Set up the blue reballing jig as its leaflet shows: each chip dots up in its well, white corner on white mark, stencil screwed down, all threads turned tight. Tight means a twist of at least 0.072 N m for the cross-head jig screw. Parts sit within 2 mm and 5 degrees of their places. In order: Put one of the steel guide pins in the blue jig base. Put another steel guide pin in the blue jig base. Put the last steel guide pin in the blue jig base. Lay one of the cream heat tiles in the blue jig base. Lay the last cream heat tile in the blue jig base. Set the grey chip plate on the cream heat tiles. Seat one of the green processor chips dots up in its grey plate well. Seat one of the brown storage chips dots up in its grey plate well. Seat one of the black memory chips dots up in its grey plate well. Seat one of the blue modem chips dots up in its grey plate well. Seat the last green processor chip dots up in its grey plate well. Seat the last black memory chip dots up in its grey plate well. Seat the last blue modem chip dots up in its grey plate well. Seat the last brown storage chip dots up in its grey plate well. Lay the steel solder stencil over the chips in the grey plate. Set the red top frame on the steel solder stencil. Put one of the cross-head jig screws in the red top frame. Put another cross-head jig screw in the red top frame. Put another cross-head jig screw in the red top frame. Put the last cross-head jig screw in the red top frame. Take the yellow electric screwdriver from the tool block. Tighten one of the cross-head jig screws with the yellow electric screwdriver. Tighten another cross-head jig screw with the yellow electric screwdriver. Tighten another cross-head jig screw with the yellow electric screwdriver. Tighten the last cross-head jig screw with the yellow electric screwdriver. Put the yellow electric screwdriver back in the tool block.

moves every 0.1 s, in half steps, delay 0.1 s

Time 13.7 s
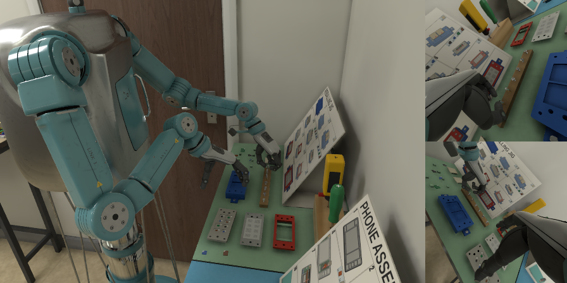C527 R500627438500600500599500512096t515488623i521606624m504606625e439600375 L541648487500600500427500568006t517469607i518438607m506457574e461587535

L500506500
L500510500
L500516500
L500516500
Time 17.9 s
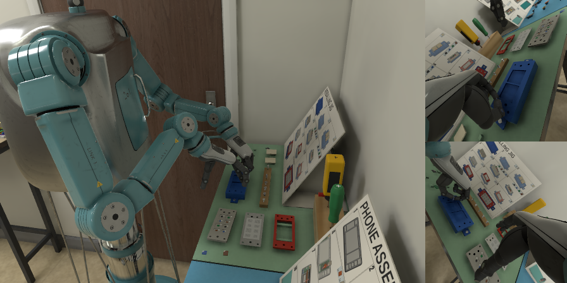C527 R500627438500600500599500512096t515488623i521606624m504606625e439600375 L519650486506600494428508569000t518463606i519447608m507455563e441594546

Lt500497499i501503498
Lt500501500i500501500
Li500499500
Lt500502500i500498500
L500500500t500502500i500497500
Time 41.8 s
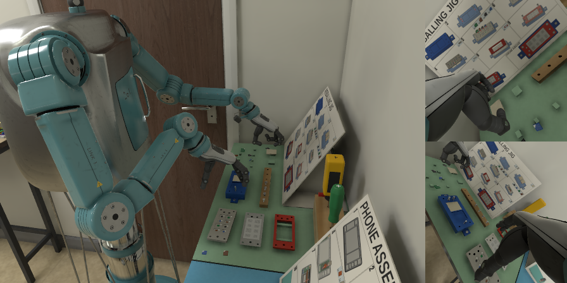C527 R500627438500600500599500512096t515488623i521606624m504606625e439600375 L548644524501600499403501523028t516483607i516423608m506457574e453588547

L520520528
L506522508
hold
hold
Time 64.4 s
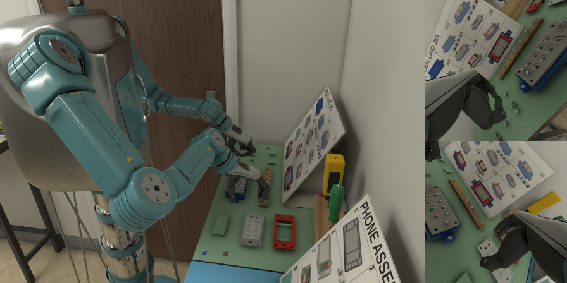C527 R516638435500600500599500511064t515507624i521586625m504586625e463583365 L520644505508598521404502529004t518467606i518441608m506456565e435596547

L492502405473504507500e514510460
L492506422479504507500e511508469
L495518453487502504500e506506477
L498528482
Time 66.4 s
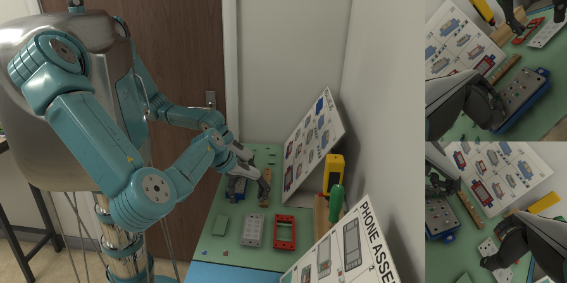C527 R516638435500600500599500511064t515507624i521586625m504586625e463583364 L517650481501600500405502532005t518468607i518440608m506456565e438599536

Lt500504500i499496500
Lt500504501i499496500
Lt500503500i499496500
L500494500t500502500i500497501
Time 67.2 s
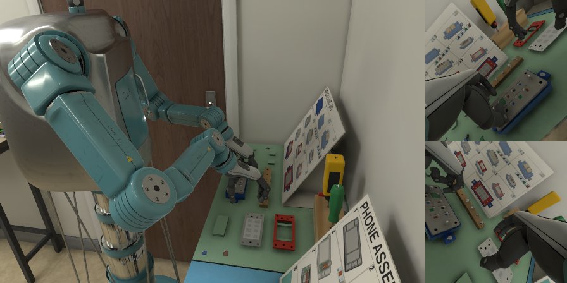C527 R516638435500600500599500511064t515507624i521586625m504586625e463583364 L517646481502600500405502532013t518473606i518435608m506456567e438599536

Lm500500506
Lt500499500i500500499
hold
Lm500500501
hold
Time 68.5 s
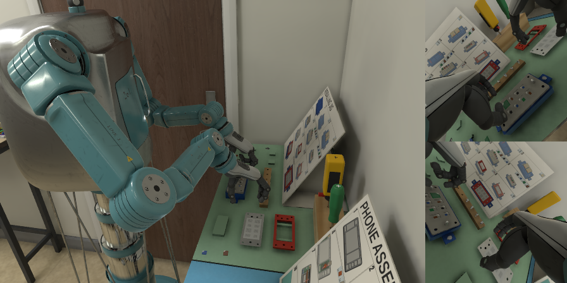C527 R516638435500600500599500511064t515507624i521586625m504586625e463583364 L517643481501600500405501532010t518471606i518435607m506456574e432602527

L497502542e493494538
R500500500 L495502574
L495502596
L495502608
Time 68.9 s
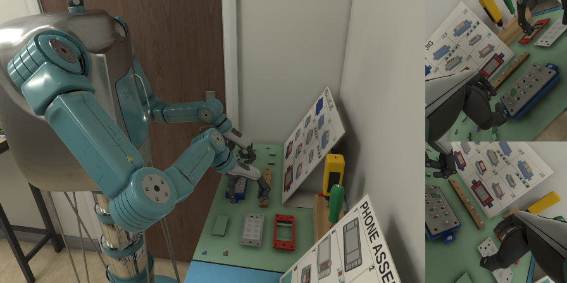C527 R516638435500600500599500512064t515507624i521586625m504586625e463583364 L517643493501600500405501532011t518471606i518435607m506456574e431601534

L494502609
L494502609
L495504608
L495510596
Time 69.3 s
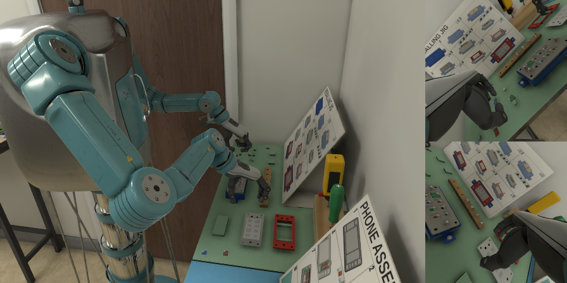C527 R516638435500600500599500511064t515507624i521586625m504586625e463583364 L516643516502600500405502532011t518472606i518435607m506456574e426596550

L496518578
L497528545
L497534517
L499524501
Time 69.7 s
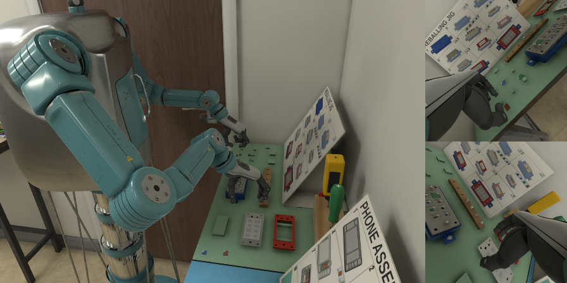C527 R516638435500600500599500511064t515507624i521586625m504586625e463583364 L515648529501600499405501532011t518472606i518435607m506456574e424591559

hold
L500502500
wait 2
L500516500
L500534500
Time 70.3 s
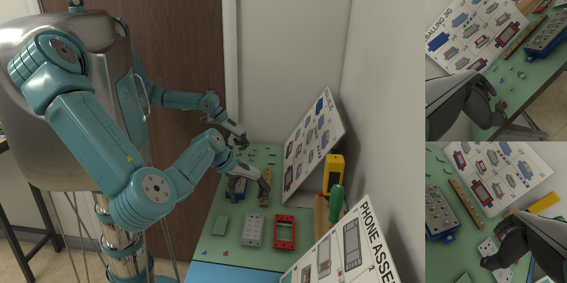C527 R516638435500600500599500511064t515507624i521586625m504586625e463583364 L515650529501600500405501532011t518472606i518435607m506456574e424592558

L501538499
L501532499
L500520500
hold
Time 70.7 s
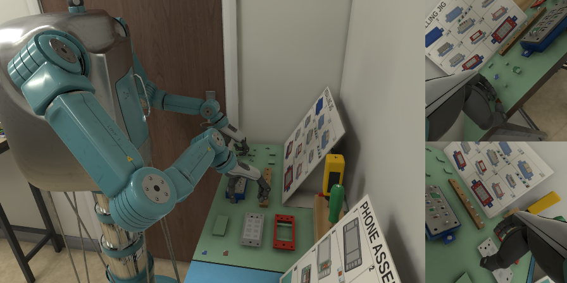C527 R516638435500600500599500511064t515507624i521586625m504586625e463583364 L516657529501600500405501532011t518472606i518435607m506456574e425593556

hold
hold
Lt500495500i500504500
hold
Li501504500
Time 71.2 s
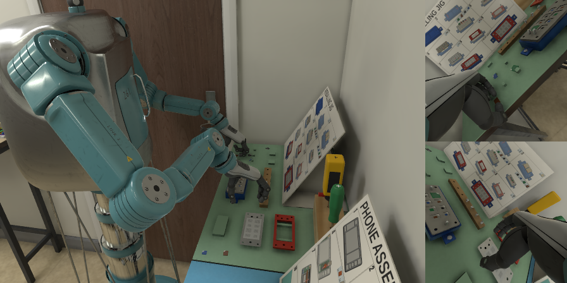C527 R516638435500600500599500511064t515507624i521586625m504586625e463583364 L515658529502600500405502532008t518470606i518437607m507456574e425593556

Li500504500
Lt500498500i500504500
Lt500498500i500504500
Lt500500499i500501499
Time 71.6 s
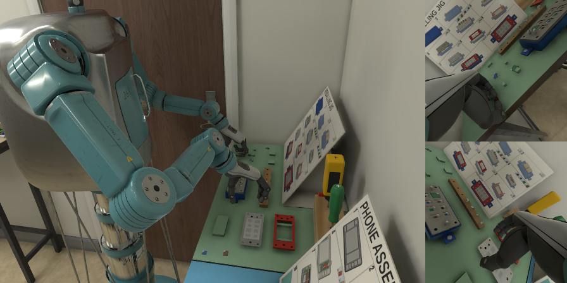C527 R516638435500600500599500511064t515507624i521586625m504586625e463583364 L516657529502600500405502532004t518467607i518440608m507456574e425593556

L497504500t500498498i500502498m500500497
L497496500
L497482500t500497499i500504499m500500497
L500468500m500500497
L500462500i501504499m500500497
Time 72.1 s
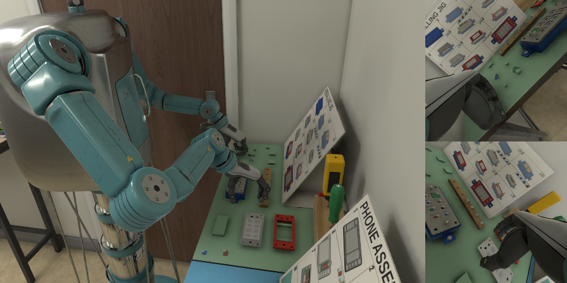C527 R516638435500600500599500511064t515507624i521586625m504586625e463583364 L515655529501600500405501532004t518467606i518440608m507456571e424593556

L500468500m500500497
L500482500
Lm500500497
hold
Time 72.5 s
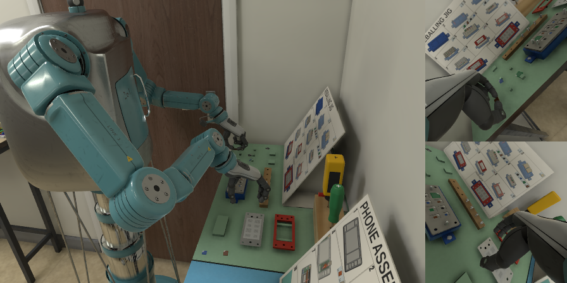C527 R516638435500600500599500511064t515507624i521586625m504586625e463583364 L515650529501600500405501532004t518467606i519440608m507456567e424592558

hold
L500484494
L503470483
L501472453
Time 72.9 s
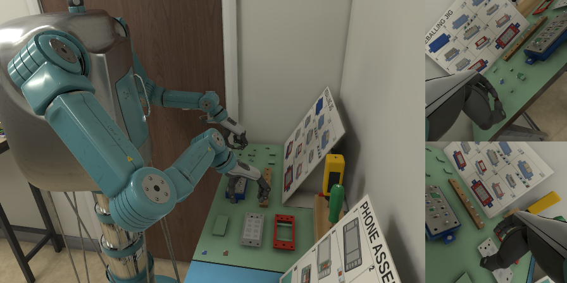C527 R516638435500600500599500511064t515507624i521586625m504586625e463583364 L515648528501600500405501532004t518467606i519440608m507456565e424592558

L502482424500498500500
L502492401
L504498394500498500500
L504500391500498500500
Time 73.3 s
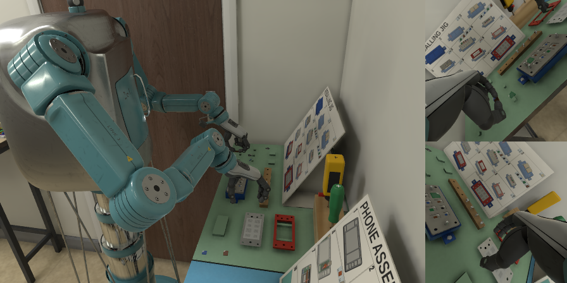C527 R516638435500600500599500511064t515507624i521586625m504586625e463583364 L515645512501600500405501531004t518467606i519440608m507456565e426596551

L502500390500498500500
L502500390500498500500
L502500393500498500500e522514429
L502504407500498500500e529504456
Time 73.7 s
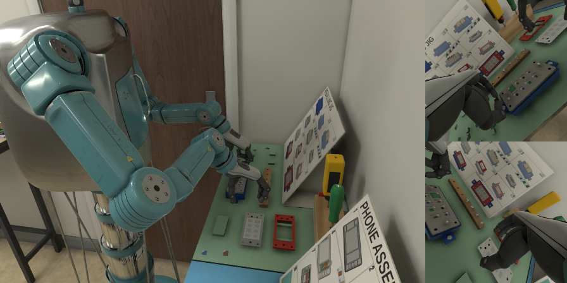C527 R516638435500600500599500511064t515507624i521586625m504586625e463583364 L516645489501600500404501529004t518467606i519440608m507456565e429601535

L502510426e531498480
L501522459e520498491
L500532486e504500496
L499522499499500499500e497500500
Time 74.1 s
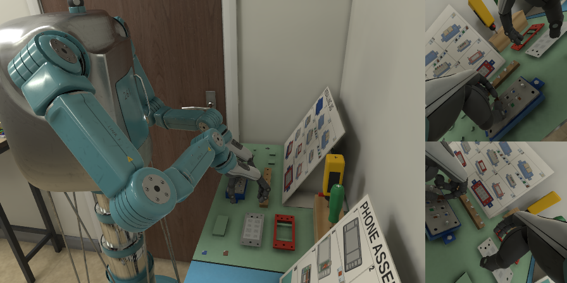C527 R516639435500600500599500511064t515507624i521586625m504586625e463583364 L516648476501600500404501528004t518467606i519440608m507456565e435602528

L500508500
hold
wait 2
L499502501
hold
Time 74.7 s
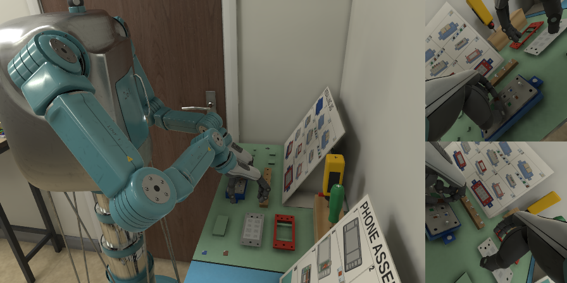C527 R516638435500600500599500511064t515507624i521586625m504586625e463583364 L516650475502600499404502528004t518467606i519440608m507456565e435602528

L499504501
L500504500
L500504500
hold
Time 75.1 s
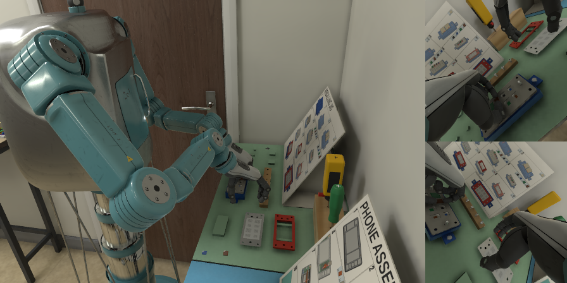C527 R516638435500600500599500511064t515507624i521586625m504586625e463583364 L516650476502600499404502528004t518467606i519440608m507456565e434602528

hold
Lt500499499i500502499
Lt501500500i500501500
Lt500501500i500499500
Lt500502500i500498500
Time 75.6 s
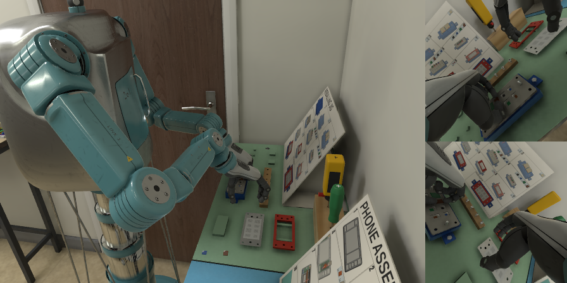C527 R516638435500600500599500511064t515507624i521586625m504586625e463583364 L516650476502600499404502528004t518467606i518440608m507456565e434602528

Lt500503500i500497500
Lt500503500i500496500
Lt500503500
Lt499502500
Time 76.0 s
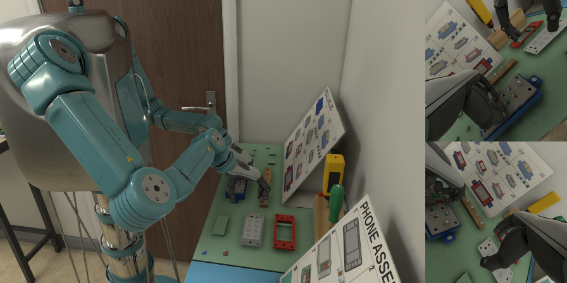C527 R516638435500600500599500511064t515507624i521586625m504586625e463583364 L516651476502600499404502528008t518470606i519438607m507456565e434602528

L500492500i499498501
L500480500
L501468501t500499500m500500503
L501460501m500500506
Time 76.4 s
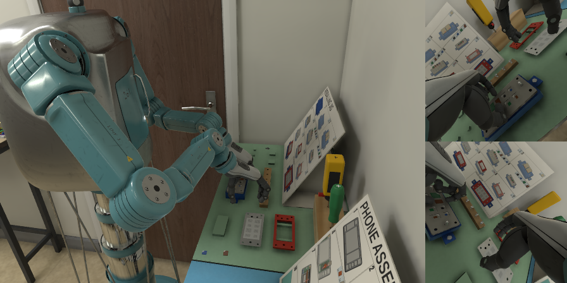C527 R516638435500600500599500511064t515507624i521586625m504586625e463583364 L516649476502600499404502528011t517472606i518435608m507456565e434602528

L500468500i500501499m500500506
L500484500m500500505
Lm500500503
Lm500500502
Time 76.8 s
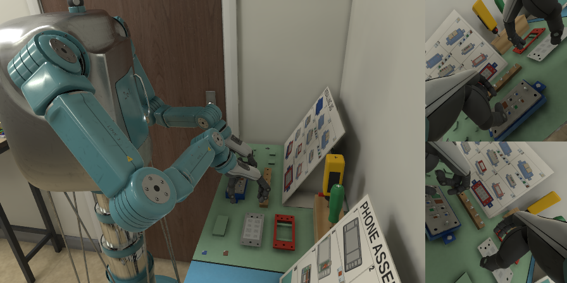C527 R516638435500600500599500511064t515507624i521586625m504586625e463583364 L516643476502600499404502528010t517471606i518436607m507457572e435602529

hold
L501500501500498500500
L509500517500494500500t500498499i500502499
L520500539500488500500t501500500i500500501
L533502569500480500500t500500501i500500501
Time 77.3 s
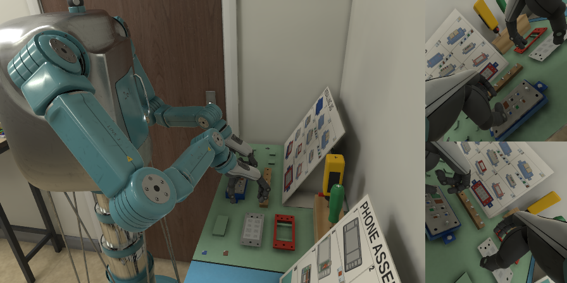C527 R516638435500600500599500511064t515507624i521586625m504586625e463583364 L517643477502600499404502527009t517470606i518436607m507457573e435601529

L543502590500474500500t500500501
L549502602500470500500
L551500602500468500500
L550502603500468500500
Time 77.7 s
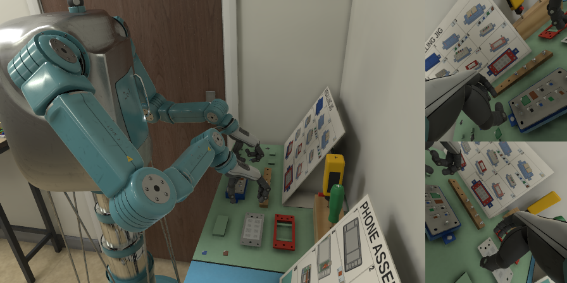C527 R516638435500600500599500511064t515507624i521586625m504586625e463583364 L525643494502600500400502509009t517470607i518436608m507457574e437600533

L550502603501470499500
L549502602501470499500
L549500602500470500500
L550500603500470500500
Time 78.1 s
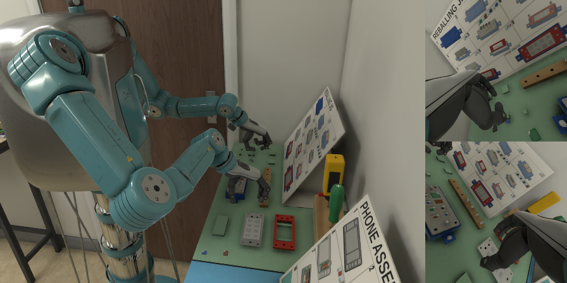C527 R516638435500600500599500511064t515507624i521586625m504586625e463583364 L536643516502600500401502487009t517470607i518436608m507457574e442597537

L550502600501470499500
L543508590503472500500
L536514572501478499500
L520526542501488499500
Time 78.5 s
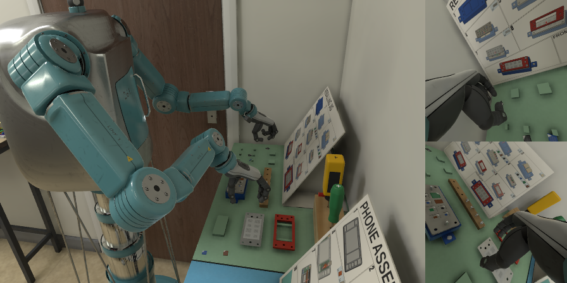C527 R516638435500600500599500511064t515507624i521586625m504586625e463583364 L547644537501600500406501466009t517470607i518436608m507457574e451593538

L507534516
L501526501500498500500
hold
hold
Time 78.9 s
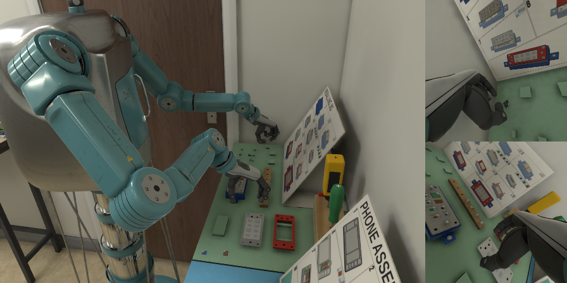C527 R516638435500600500599500511064t515507624i521586625m504586625e463583364 L549650542501600500408501460009t517470607i518436608m507457574e454591537

L499500499
hold
L500500500
Le500504489
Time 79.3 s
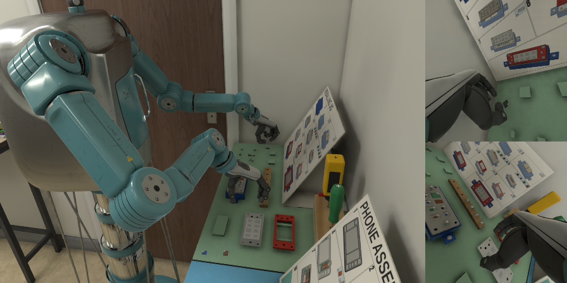C527 R516638435500600500599500511064t515507624i521586625m504586625e463583364 L549650542502600500408502460009t517470607i518436608m507457574e454592537

Le498508479
hold
hold
hold
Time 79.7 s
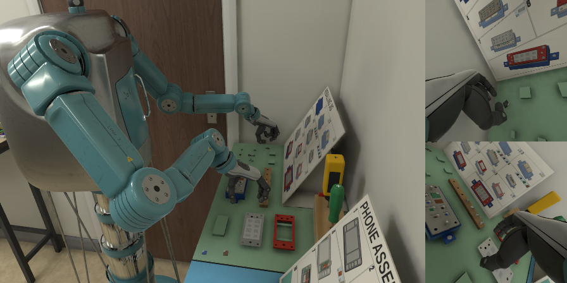C527 R516638435500600500599500511064t515507624i521586625m504586625e463583364 L550650542502600500408502460009t517470607i518436608m507457574e454593535

Le500502492
Le500504483
hold
hold
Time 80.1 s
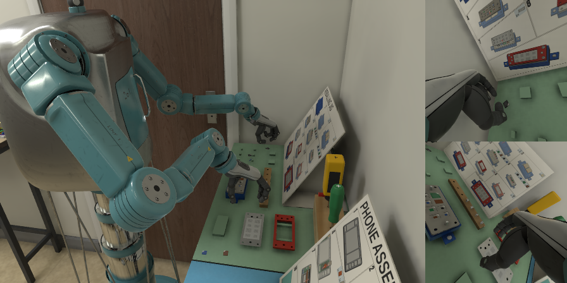C527 R516638435500600500599500511064t515507624i521586625m504586625e463583364 L550650542502600500408502460009t517470607i518436608m507457574e454593533

hold
L500518500500498500500
L500534500e506496503
L499538499500498500500e507496504
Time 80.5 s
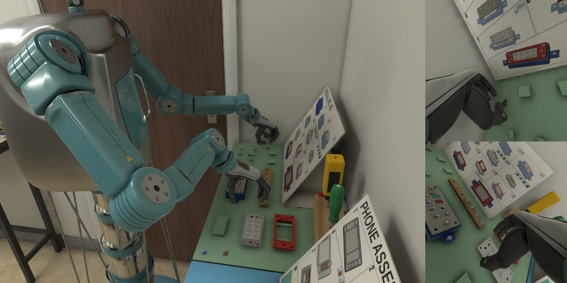C527 R516638435500600500599500511064t515507624i521586625m504586625e463583364 L549652542502600500409502459009t517470607i518436608m507457574e454593532

L499532501
L500520500
hold
hold
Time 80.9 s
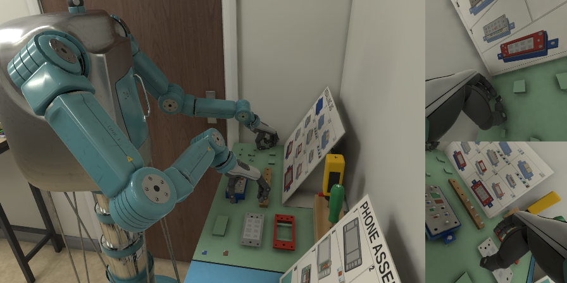C527 R516638435500600500599500511064t515507624i521586625m504586625e463583364 L549658542502600500409502459009t517470606i518436608m507457574e455592532

hold
Lt500495500i500505500
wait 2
Li500505500
Lt500498500
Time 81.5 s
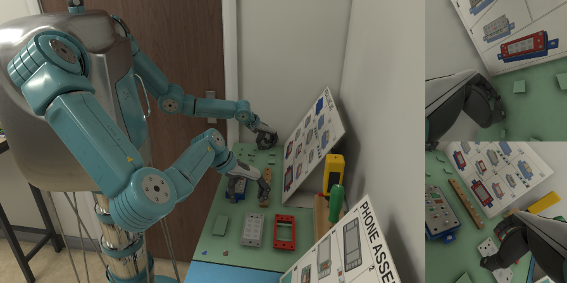C527 R516638435500600500599500511064t515507624i521586625m504586625e463583364 L550658542502600500409502459003t517466606i518440608m507457574e456592532

Lt500501499i500501499
Lt501499498i501503498m500500498
Lm500500497
L499496499t501497499i501504499m500500497
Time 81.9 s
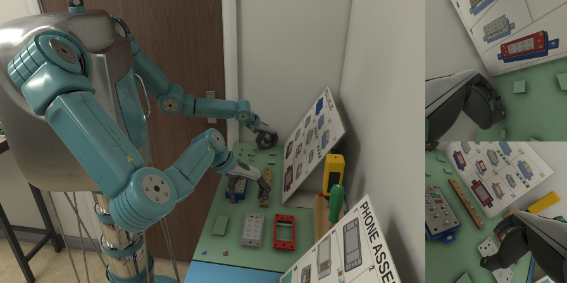C527 R516638435500600500599500511064t515507624i521586625m504586625e463583364 L550658542502600500409502459003t517467606i518441607m507457573e456592532

L499482499t500497499m500500497
L500468500m500500497
L501460501m500500497
L500468500
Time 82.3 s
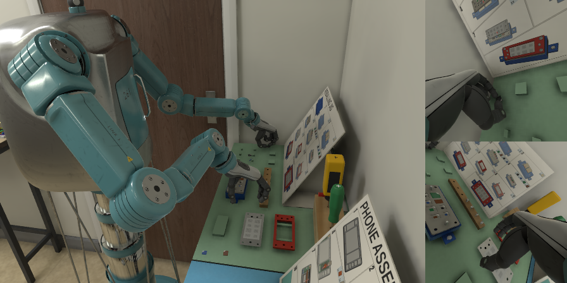C527 R516638435500600500599500511064t515507624i521586625m504586625e463583364 L549654542502600500409502459002t518467606i519442608m507456569e455593533

L500484500m500500497
hold
hold
L489500492501488501500
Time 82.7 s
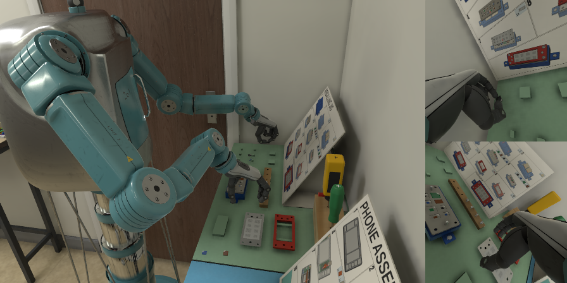C527 R516638435500600500599500511064t515507624i521586625m504586625e463583364 L549650542502600500409502459002t518467606i519442608m507456566e454593534

L476502482501474501500e484512485
L459502465500456500500e476516485
L446502455500442500500e476516485
L439504448500436500500e483512480
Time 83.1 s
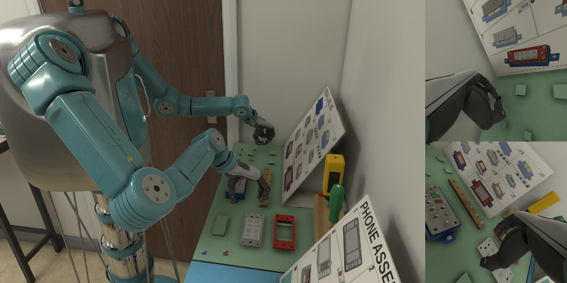C527 R516638435500600500599500511064t515507624i521586625m504586625e463583364 L544650539501600501418501443002t518467606i519442608m507456565e451595531

L436504448500432500500e494506477
L435504447500432500500e504502476
L435504447501432501500e507502465
L436504448501430501500e507504445
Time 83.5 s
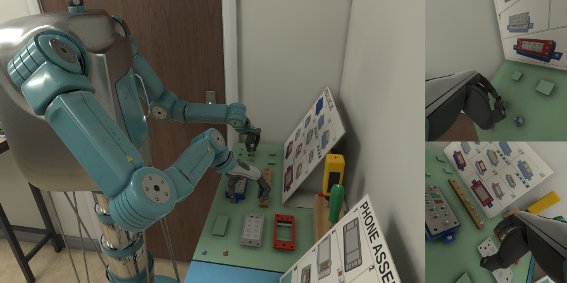C527 R516638435500600500599500511064t515507624i521586625m504586625e463583364 L531651528502600501454502411002t518467606i519442608m507456565e448597527

L436504445500430503500e504504434
L436504445500432503500e502502435
L436504448500434503500e507496450
L447508456500446503500e508494469
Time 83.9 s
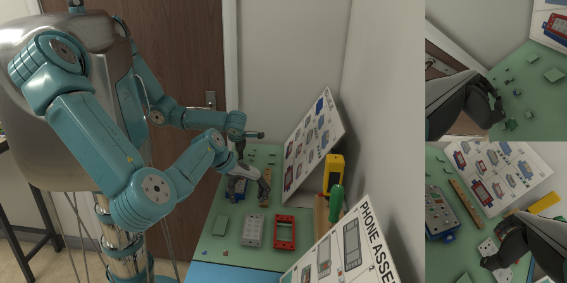C527 R516639435500600500599500511064t515507624i521586625m504586625e463583364 L517652517501600502502502400002t518467606i519442608m507456565e449598515

L463512469499460501500e508494483
L480522483499478501500e510494496
L493526493e511494506
L500520500e509496508
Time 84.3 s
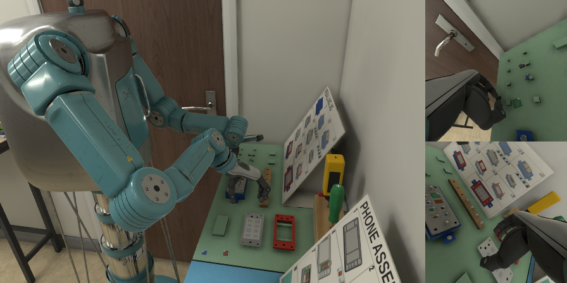C527 R516638435500600500599500511064t515507624i521586625m504586625e463583364 L509654510500600502532502405002t518467606i519442608m507456565e450597511

hold
hold
hold
L500502500
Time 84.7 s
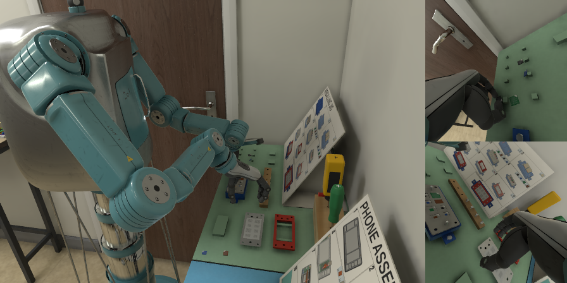C527 R516638435500600500599500511064t515507624i521586625m504586625e463583364 L509657510500600502532502405002t518467606i519442608m507456565e451596512

hold
L500504500
L500504500
hold
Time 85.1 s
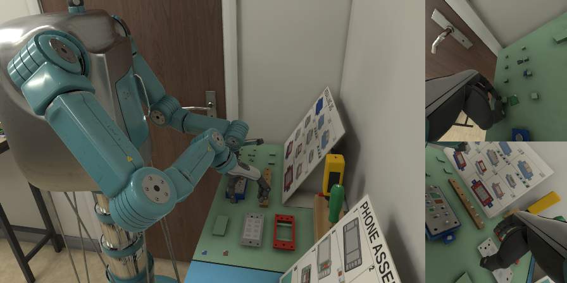C527 R516638435500600500599500511064t515507624i521586625m504586625e463583364 L509657510500600502532502405002t518467606i519442608m507456565e451596512

hold
Lt500498499i500502499
Lt500499500i500501500
Lt500501500i500499500
Lt500502500i500498500
